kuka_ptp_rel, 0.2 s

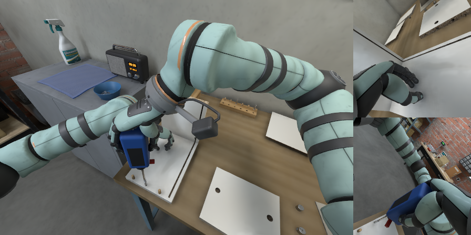R joints 98 54 -49 126 122 -79 41, 346 7 212, 1 5 -100, 17 98 5, 37, tips 12 13 104, 18 62 105, 4 63 105. L joints 78 32 -57 95 107 -77 4, 465 -59 28, 0 0 -100, 0 100 0, 18, tips 12 -24 104, 20 -54 105, 5 -55 105. Torso joints 197. Base. Head -14 32. Camera 172 -21 443, 71 -21 -67, -24 -97 4

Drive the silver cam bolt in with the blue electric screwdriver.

R: PTP_REL {A1 -0.23, A2 0.03, A3 -0.05, A4 0.16, A5 -0.24, A6 0.11, A7 -0.04}
R: GRIP(21.9)
R: SET_thumb({thumb_x 0.6, thumb_y 1.5, thumb_z 0.6})
R: SET_middle({middle_x -0.1, middle_y 2.0, middle_z 1.1})
L: PTP_REL {A1 0.01, A2 -0.02, A3 0.01, A4 -0.05, A5 0.02, A6 -0.02, A7 -0.02}
L: GRIP(18.4)
